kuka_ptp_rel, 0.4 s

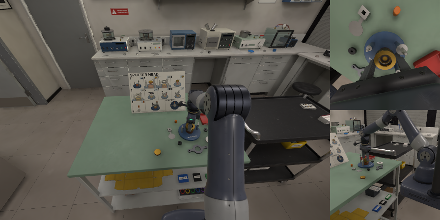R joints -2 47 69 0 64 -73, 595 22 67, 0 0 -100, 97 -24 0, 58. Torso joints 499. Base. Head 3 40. Camera 26 157 674, 76 3 -65, 4 -100 0

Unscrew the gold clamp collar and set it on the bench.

PTP_REL {A1 -0.04, A2 -1.13, A3 -0.80, A4 0.00, A5 1.97, A6 -0.17}
GRIP(50.1)
